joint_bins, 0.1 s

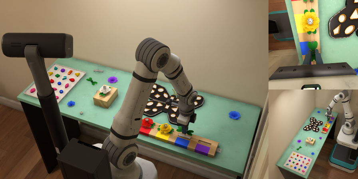R joints 23 22 132 -1 26 68, 413 -150 71, 0 -1 -100, 100 0 0, 14. Torso joints 462. Base. Camera -612 -449 1267, 66 36 -66, 44 -90 -5

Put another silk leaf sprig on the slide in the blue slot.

128 129 128 128 127 128 16 128 128 128 128
